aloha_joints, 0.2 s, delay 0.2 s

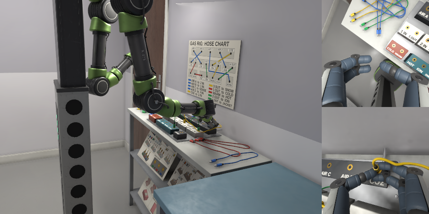R joints -10 7 77 65 -57 50, 621 -20 897, 65 28 -71, 20 -96 -19, 0, tips 0 -6 127, 12 14 132, -12 -1 127. L joints 26 -14 141 27 -110 101, 357 340 1060, 11 33 -94, 48 -84 -24, 16, tips 0 17 129, 12 -16 131, -12 -16 130. Torso joints 745. Base. Camera -215 -1118 1334, 41 88 -24, 91 -42 3
[0.446, -0.249, 2.456, 0.476, -1.911, 1.754, 0.13, 0.000, 0.017, 0.129, 0.012, -0.016, 0.131, -0.012, -0.016, 0.130, -0.171, 0.115, 1.339, 1.130, -0.987, 0.874, 0.00, 0.000, -0.006, 0.127, 0.012, 0.014, 0.132, -0.012, -0.001, 0.127, 0.745, 0.000, 0.000, 0.000]

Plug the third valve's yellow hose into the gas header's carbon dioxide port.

[0.444, -0.247, 2.456, 0.475, -1.913, 1.757, 0.13, 0.000, 0.017, 0.129, 0.012, -0.017, 0.130, -0.012, -0.016, 0.131, -0.170, 0.115, 1.336, 1.126, -0.990, 0.881, 0.00, 0.000, 0.010, 0.115, 0.012, -0.006, 0.121, -0.012, -0.007, 0.122, 0.744, 0.000, 0.000, 0.000]
